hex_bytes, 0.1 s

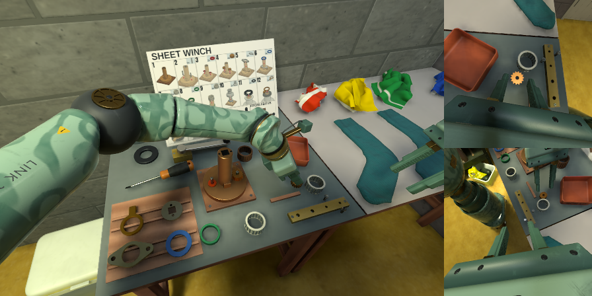R 368 341 251, -58 82 -5, -7 1 100, 41. L 202 465 356, 58 81 4, 7 0 -100, 39. Base. Head 6 46. Camera 1296, 0 72 70, 100 0 0

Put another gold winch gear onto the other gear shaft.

800800800800800800A0D7E07FE871800800800A45800800800800800
